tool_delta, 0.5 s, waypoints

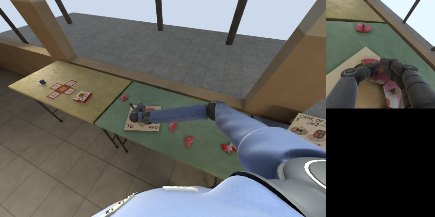R -223 818 693, -11 58 81, 85 -36 38, 3, tips 0 -13 177, 15 7 176, -15 17 178. Base. Head -10 50. Camera 881, 0 77 64, 100 0 0

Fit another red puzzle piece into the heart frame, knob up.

R495500500496500501497t500504498i500500500m500493498 B500500500
